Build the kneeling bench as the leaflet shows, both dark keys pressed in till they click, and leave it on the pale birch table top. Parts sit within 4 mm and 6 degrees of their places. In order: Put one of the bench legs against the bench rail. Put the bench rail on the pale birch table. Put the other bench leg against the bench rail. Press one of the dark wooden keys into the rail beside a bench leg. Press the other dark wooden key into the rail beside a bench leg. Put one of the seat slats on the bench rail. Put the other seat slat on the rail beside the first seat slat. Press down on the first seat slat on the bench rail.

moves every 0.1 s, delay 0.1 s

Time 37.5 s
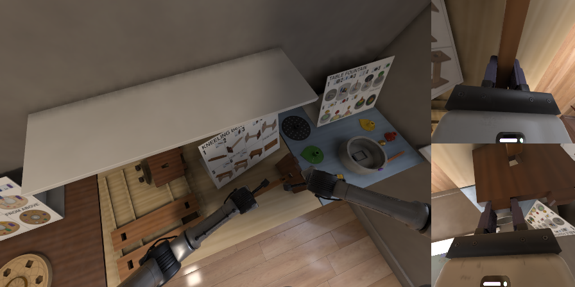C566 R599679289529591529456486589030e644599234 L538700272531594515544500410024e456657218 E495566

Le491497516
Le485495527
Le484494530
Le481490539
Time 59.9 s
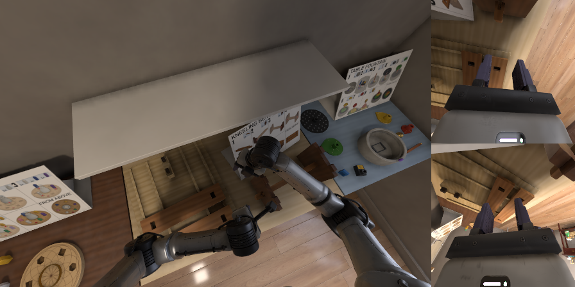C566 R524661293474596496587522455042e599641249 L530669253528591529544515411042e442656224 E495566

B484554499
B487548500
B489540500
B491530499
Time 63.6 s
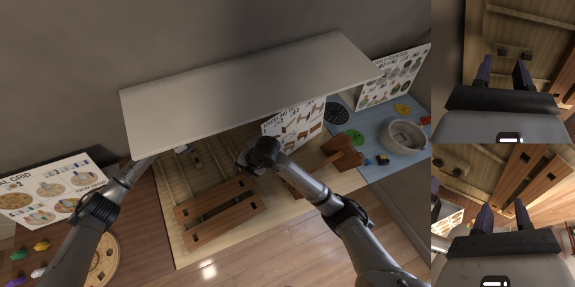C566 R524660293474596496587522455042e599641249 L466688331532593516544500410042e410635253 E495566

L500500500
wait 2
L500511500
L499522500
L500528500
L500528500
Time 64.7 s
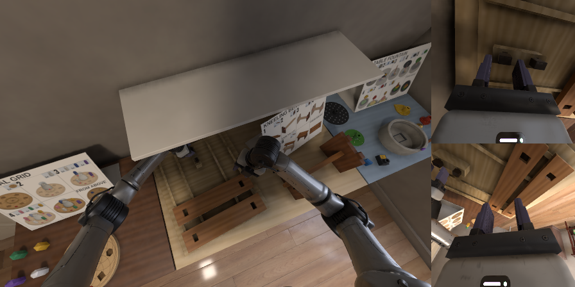C566 R524661293474596496587522455042e599641249 L466703331532593516544500410042e416638253 E495566

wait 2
L500500500500500500460
L500500500500500500460
L500500500500500500460
hold
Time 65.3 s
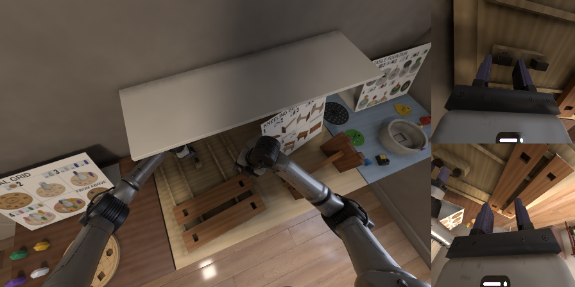C566 R524660293474596496587522455042e599641249 L466703331532593516544500410042e416638253 E495566

hold
L500500500500500500466
hold
hold
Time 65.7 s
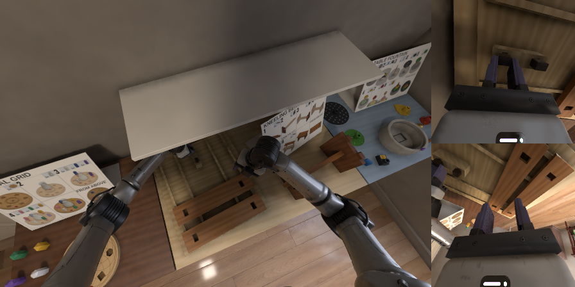C566 R524661293474596496587522455042e599641249 L466703331532593516544500410021e416638253 E495566

L500498500
L500489500
L500477500
L500469501
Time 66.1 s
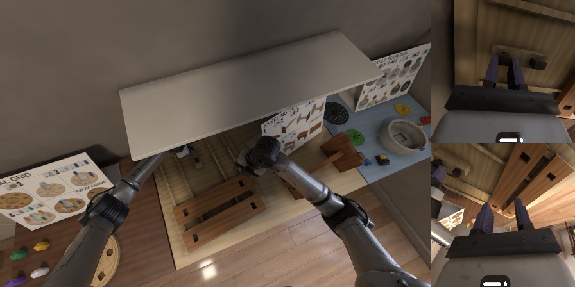C566 R524661293474596496587522455042e599641249 L466701331532593516544500410021e415638253 E495566

L501466498
L508468486
L515473472
L521481461500500499500
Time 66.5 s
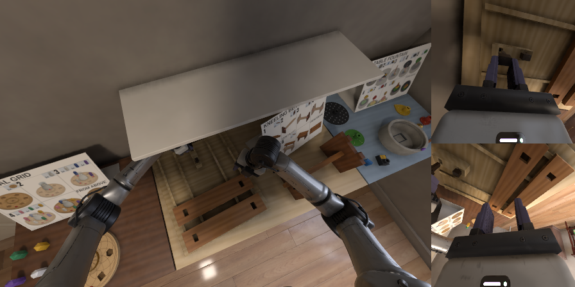C566 R524660293474596496587522455042e599641249 L467687328532593516545500410021e409636252 E495566

R499501500 L524488456
R493506503500503501500 L525494454
R485513505499506503500 L525499453500501500500
R475520508497510504500 L525501453
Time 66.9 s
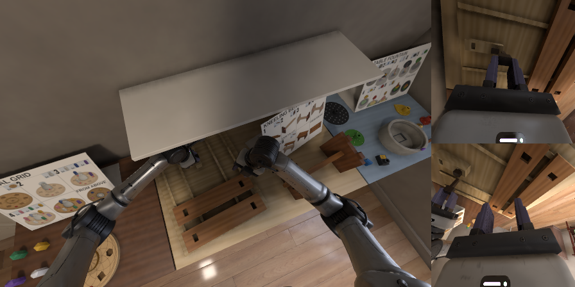C566 R523662294473596496586522453042e598642249 L477680310533593517545500411021e406640243 E495566

R468524512496512504500 L526502453
R465524515494514503500 L525502454
R464523517492514501500 L525502453
R463522520492514500500 L524502453
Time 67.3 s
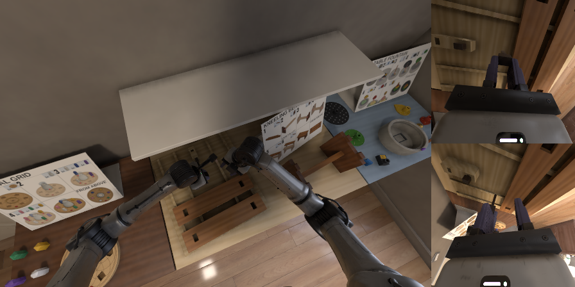C566 R510671299467594495575523438042e586647249 L488681289533593517544501410021e407646233 E495566

R463520522492514499500 L524501454499499500500
R463518523491513498500 L523500455
R464516524491512498500 L521500457
R465514523492512498500 L516500466
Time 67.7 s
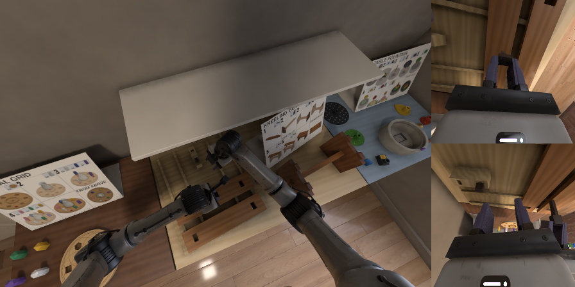C566 R494681308467594489560512421042e566647256 L499681268532593516545500411021e412651223 E495566

R468513522494512497500 L511499477
R475511517496509497500 L505499489
R482507512497506499500 L502500496
R491503506
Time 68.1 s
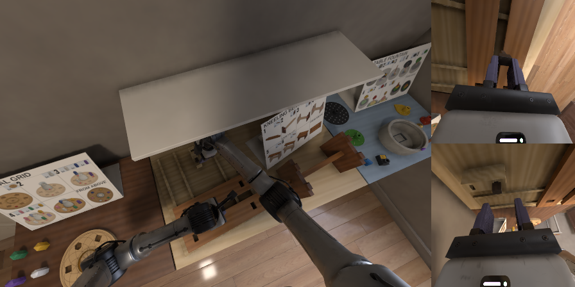C566 R480687317468593484547501412042e549642263 L504681258532593516545500411021e415653217 E495566

R498501502500502500500
hold
hold
hold
